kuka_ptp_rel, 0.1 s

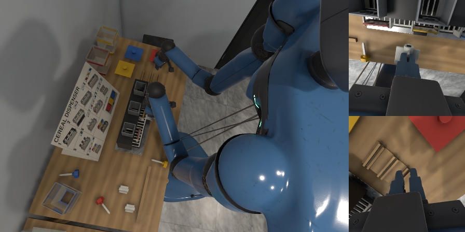R joints 24 4 82 0 -76 -1, 462 -382 91, 16 -7 -98, -39 -92 0, 14. L joints -44 5 103 -2 -111 52, 352 -32 211, -1 6 -100, 16 -99 -6, 2. Torso joints 805. Base. Camera 249 336 1179, -1 -39 -92, -90 -40 18

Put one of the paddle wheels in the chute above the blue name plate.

L: PTP_REL {A1 -0.25, A2 3.79, A3 -3.65, A4 0.40, A5 0.60, A6 1.08}
L: GRIP(0.0)
